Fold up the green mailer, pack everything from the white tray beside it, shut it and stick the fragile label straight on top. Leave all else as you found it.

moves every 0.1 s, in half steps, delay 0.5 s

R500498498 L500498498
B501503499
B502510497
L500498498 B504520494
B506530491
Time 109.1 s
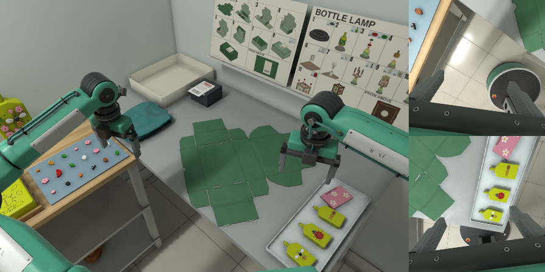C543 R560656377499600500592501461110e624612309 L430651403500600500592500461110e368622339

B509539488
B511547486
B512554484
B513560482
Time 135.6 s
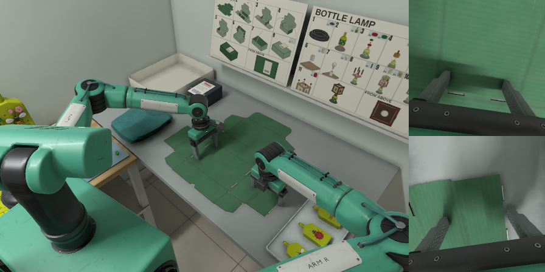C543 R544710400506599509570503428101e583632315 L492710455509599490429500430090e395638459

R472442527504500503500
R464448535507500506500
R456454544510498510500
R449466551514498513500
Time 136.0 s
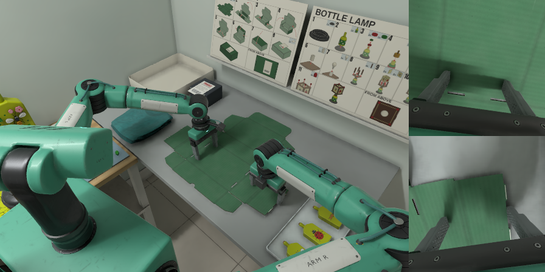C543 R543707401506599509569502428101e582631316 L492710455509599491429500430090e395638459

R446480554515500515500
R446502552514500513500e489510534
R449522551e482512547
R459542542e482520547
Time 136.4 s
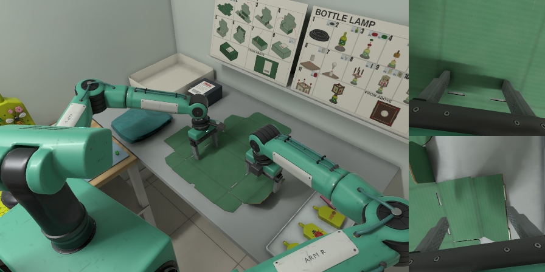C543 R539696406505599510569504428101e580626319 L492710455509599491429500430090e395638459

R471558531502500502500e485530542
R485562515500500500500e492530527
R495552503498500500500e497526516
R503544496e498518508
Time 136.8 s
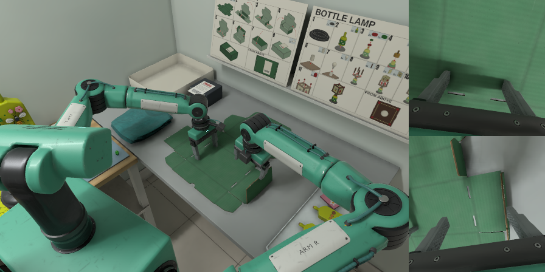C543 R528691416498598518569515429100e577625326 L492710455509599490429500430090e395638459

R503538496500500500500e502518502
R500526498
hold
R502482498498500500500
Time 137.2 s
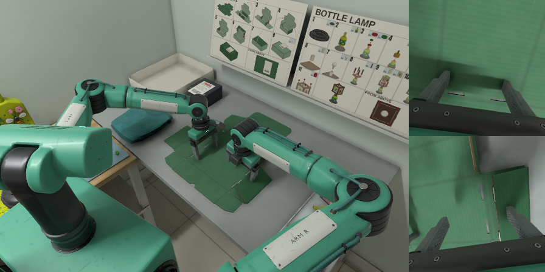C543 R523702421498598517569514429100e574629335 L492710455509599490429500430090e395638459

R503432496496500501500
R495394487493500503500e497448487
R479390465493500503500
R462420439492500500500
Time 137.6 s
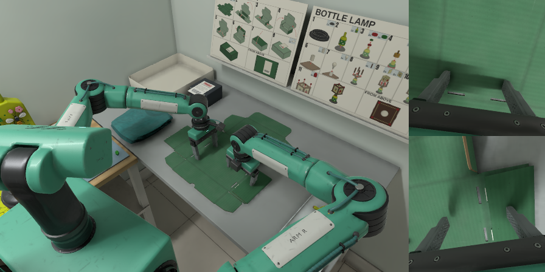C543 R523708421498599517569513429099e574632336 L492710455510599490429500430090e395638459

R447462411490500500500
R443506402490500500500e509488475
R449544410489498502500e509506486
R464566435491498502500e506520499
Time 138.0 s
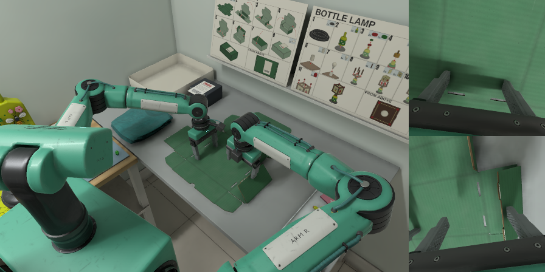C543 R523693419498599513569511429100e573626335 L492710455509599490429500430090e395638459

R482570468494500501500
R494552491496500501500
R500526500
R502506500498500500500
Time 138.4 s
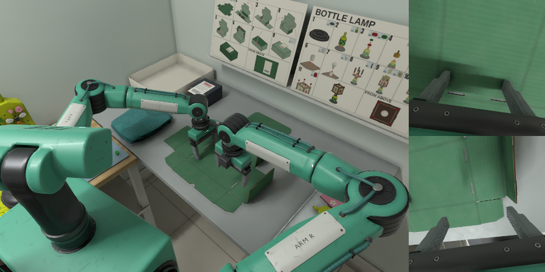C543 R512687401498600507569507428100e574619329 L492710455509599490429500430090e395638459

R500500500
hold
R500520500
R502554500
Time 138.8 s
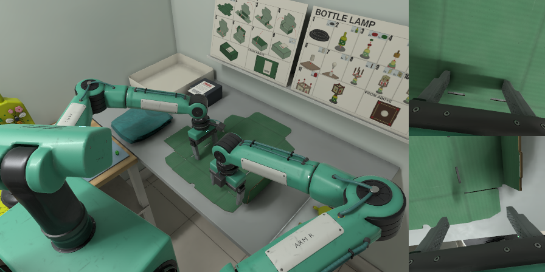C543 R509699395497600503570504428100e575624330 L492710455509599490429500430090e395638459

R502568500
R502550500
R497524504
R492510509
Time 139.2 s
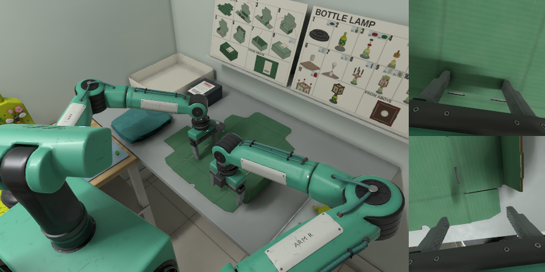C543 R509700395497600503570504428100e575624331 L492710455509599490429500430090e395638459

R490504510502498502500
R490494508
R493478507e498488498
R490458510e494474501
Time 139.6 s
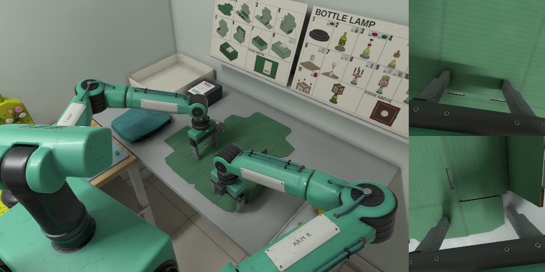C543 R509710395498600502570503428100e576631332 L492710455509599490429500430090e395638459

R484448517
R476448526504500503500
R466452534507500506500
R459458542511500508500
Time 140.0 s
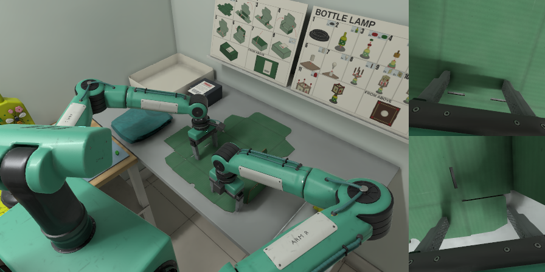C543 R508710396498600501570502429101e575631334 L492710455509599490429500430090e396638459

R454470544514500513500
R454480546515498515500
R456494544512498513500e484508527
R459512542507500506500
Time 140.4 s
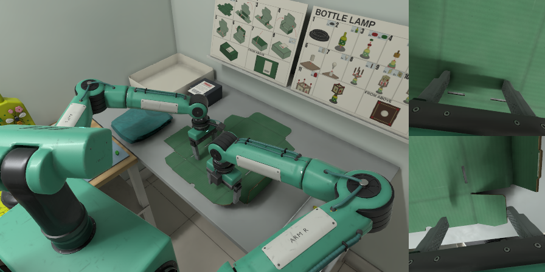C543 R506699399498600502570503428101e573625335 L492710455509599491429500430090e395638459

R464530535502500500500
R474544525498500498500
R487550514
R499548504498500498500
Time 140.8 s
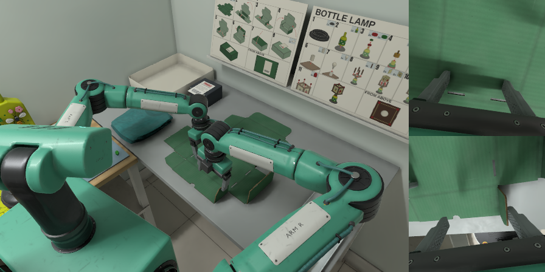C543 R496694408489599510570515430100e570625340 L492710455509599490429500430090e395638459

R505540495
R505532495
R503522496500500500500
hold
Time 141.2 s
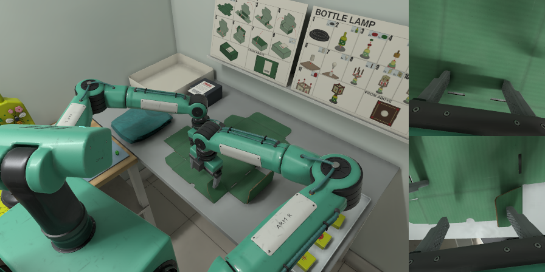C543 R490701415490599511569515430100e565627348 L492710455510599490429500430090e395638459

R503500496e500498498
R503470496e504478489
R502440498502490500500 L498512498
R502424500504472499500 L498484498
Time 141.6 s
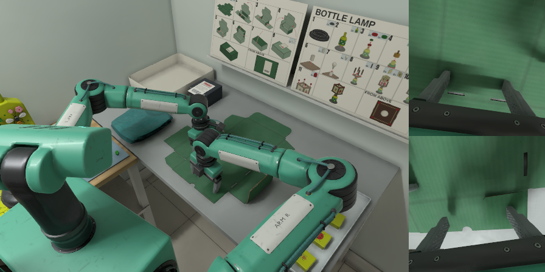C543 R490707414491599510570514430099e564631350 L492710455510599490429500430090e395638459

R509428504505452497490 L498454498500488500509e492476498
R524434505507440495500 L498430498500466502500e493460496
R541450509507436493500 L498424498499446504500e495454495
R558472514508434491500 L499428504497436505500e501460494
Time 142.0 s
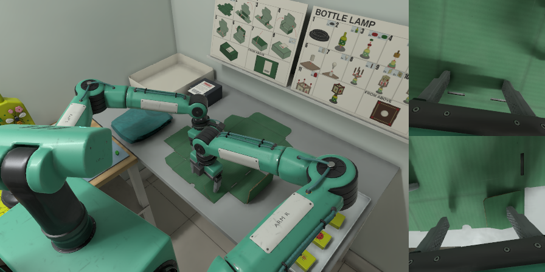C543 R491704414491599509570513430100e564629350 L492710455509599490429500430090e395638459

R567488520506432491500 L504438519496434507500e512462492
R571496521506434493500 L510456539496432507500
R567506520506434493500 L515474554499432506500
R561520519508434491500 L518492563499434506500
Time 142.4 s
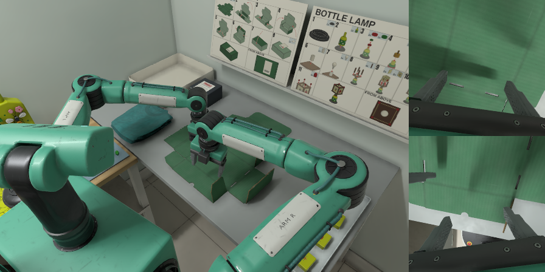C543 R494689415490599510590513459090e565623346 L492700455510599491441499419099e394633458

R549538518508432491500e509532496 L519504565496434507500e542502494
R536556516508432491500e506536501 L519512565496434507500e546504493
R522566513506438493500e503542507 L516520561499434506500e544512495
R514570511506448493500e500544510 L514534552499434506500e542520494
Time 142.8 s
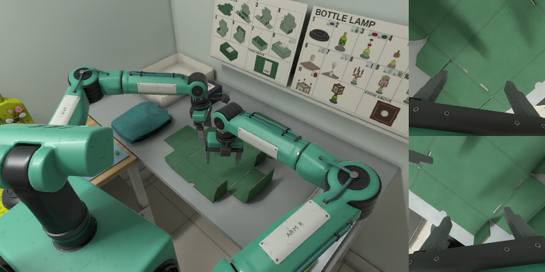C543 R508687420490599509599509507090e569625341 L493689461509599494486495401099e395625457

R510562510505464495500e498540510 L509542537499440506500
R509548508e499528506 L505540517499454504500
R505534503500496500500 L499528504502470502500
R500524500
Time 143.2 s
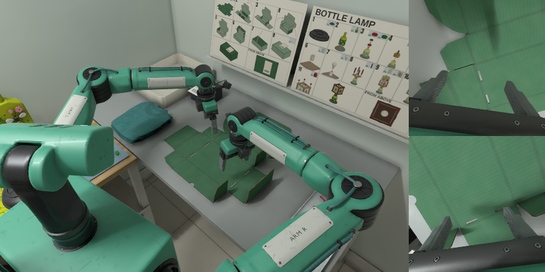C543 R518696423490599509585503553090e572632339 L498690475506600496534494406099e402625456

R498522500
R498524498 L500498500500500500500
R498530498 L500502500
hold
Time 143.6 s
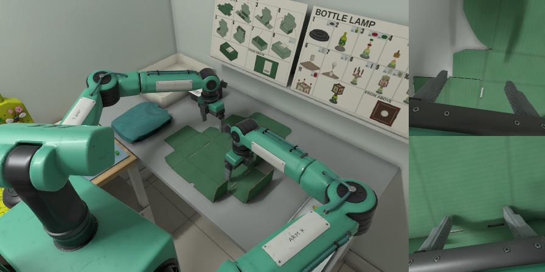C543 R520708426490599510571500570090e572639341 L499698482504600496568495427099e409628455

hold
hold
hold
L500498500
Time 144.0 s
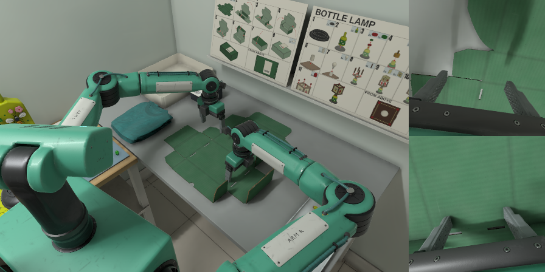C543 R520710426490599509571501570090e572641341 L499699482504600497570495429099e409629455

hold
L502498502
hold
L502500500
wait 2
L501536504
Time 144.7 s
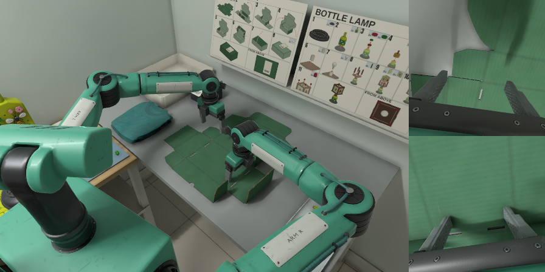C543 R520710426490599509571501570090e572641341 L499699482504600497570495429099e409629455

L503568507500502500500
L501566504
L502536500
L505514495
L510504492
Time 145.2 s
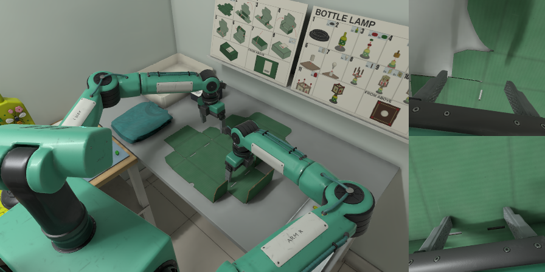C543 R520710426490599509571501570090e572641341 L499699482504600497570495429099e410629455

L510496490e511494496
L508484491
L508464489
L513452484
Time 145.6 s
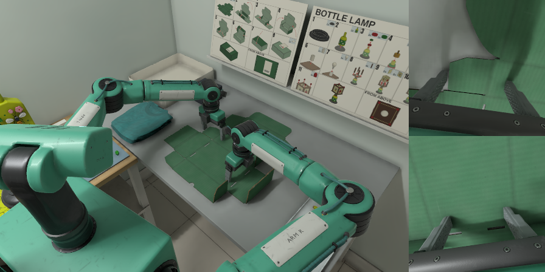C543 R520710426490599509571501570090e572641341 L500710483504600497570496428099e411636456

L521446476496500497500
L529450467
L537456461493502494500
L542466454488502489500e518492493
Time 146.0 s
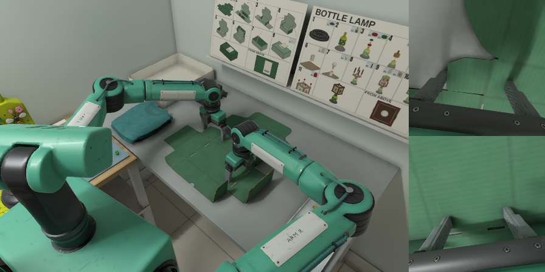C543 R520710426490599509571501570090e572641341 L500709482503600498570497428100e412634455

L547480451485500485500e517498495
L547490451485500485500e515508497
L542502456
L539520459
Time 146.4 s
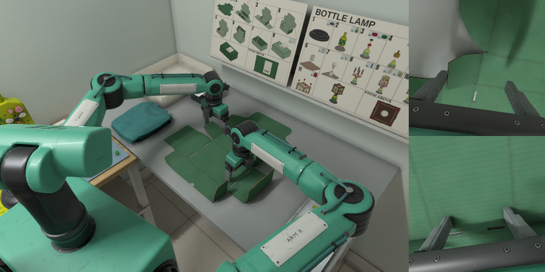C543 R520710426490599509571501570090e572641341 L503699479503600498570496429100e413629454

L531538468
L520548482502500502500
L507550493
L500544502504500503500
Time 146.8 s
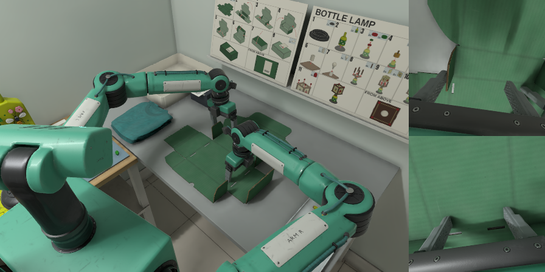C543 R520710426490599509571501570090e572641341 L512693470511599490569485429099e416628453

L494534507
L495528503
L497516504e504504499
L498502502
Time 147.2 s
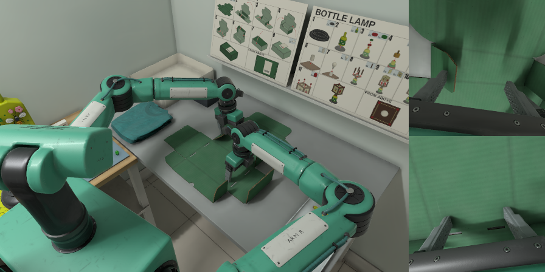C543 R520710426490599509571501570090e572641341 L519700463511599489569484429099e422632451

L498456502502500498500
L493404505504500499500
L465386509506500499500e460436504
L431410518506498499500e430440512
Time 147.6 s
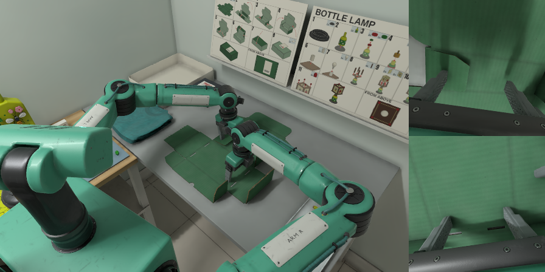C543 R520710426490599509571501570090e572641341 L518707464510599490569486429099e423636452

L398450528506498499500e400460520
L379482534506500499500e383482523
L370500536506500501500e374496519
L372510537506500501500e379502512
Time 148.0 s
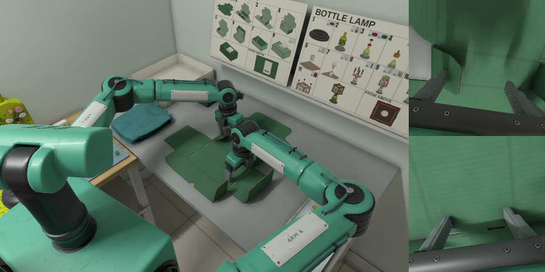C543 R520710426490599509571501570090e572641341 L518698464510599492569487429099e421630451

L381534541506500501500e392512506
L395556542506500501500
L423562537504500501500
L452554527504500501500
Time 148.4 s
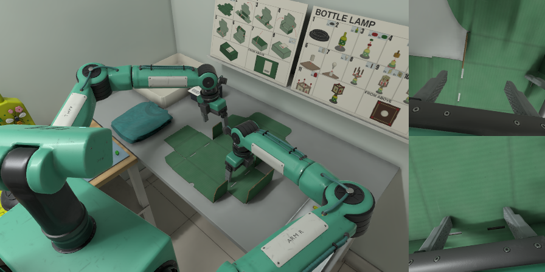C543 R520710426490599509571501570090e572641341 L499685469511599498569491429099e401621455

L479530514
L493512505
hold
hold
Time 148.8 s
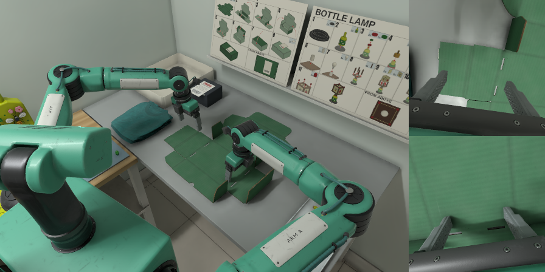C543 R520710426490599509571501570090e572641341 L474692478511599502569494428099e378623457

hold
hold
hold
L502500498
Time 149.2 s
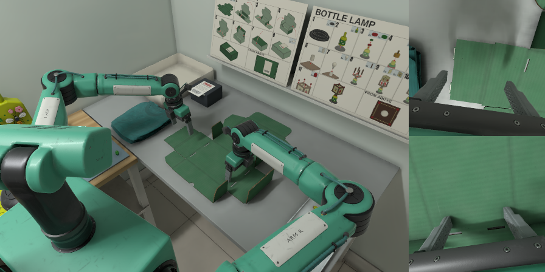C543 R520710426490599509571501570090e572641341 L467699481511599504569495428099e372627457

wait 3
L502538500
L502572500e509528506
L500568500e513522505
L502534498
L506512493
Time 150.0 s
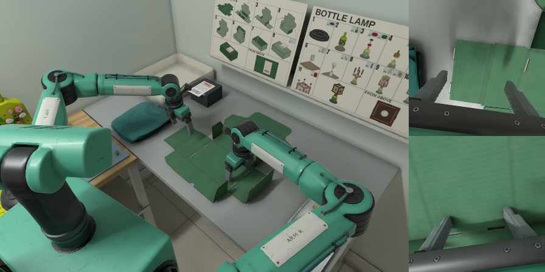C543 R520710426490599509571501570090e572641341 L467699481511599504569495428099e373627457

L510508490
L511498488
L510484490
L511464488
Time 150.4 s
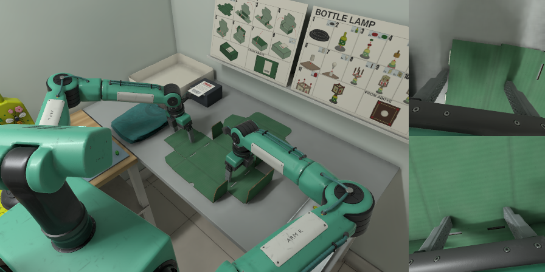C543 R520710426490599509571501570090e572641341 L467710481511599504569496428099e374630458

L516446481
L524442472497500495500
L532446464495500495500
L540452455491500492500e519480498
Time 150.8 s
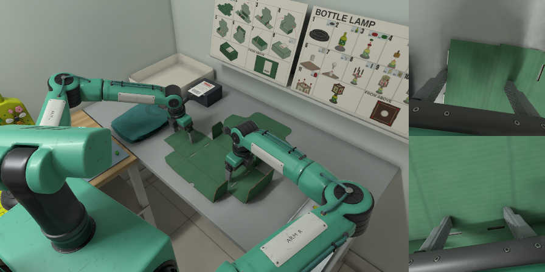C543 R520710426490599509571501570090e572642341 L468710481509599506570497428100e375630458

L547460449488500489500
L550476445484500487500
L550492445482500486500
L550512447488500489500
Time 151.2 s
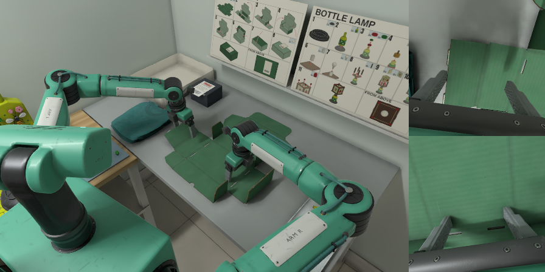C543 R520710426491599508571501570090e572641341 L470699479510599506570497428101e375627457

L547530452e536510503
L536550465
L523562476500500500500
L511558488
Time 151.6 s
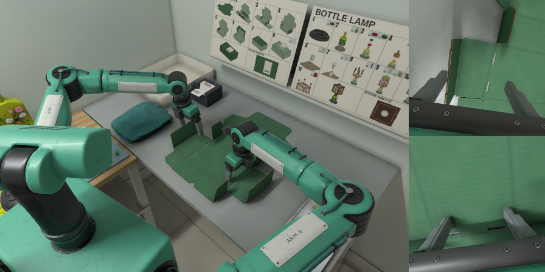C543 R520710426490599509571501570090e572642341 L479691469516599499569488429099e379623457

L500548498502500502500
L495540505
L497530504
L498520502
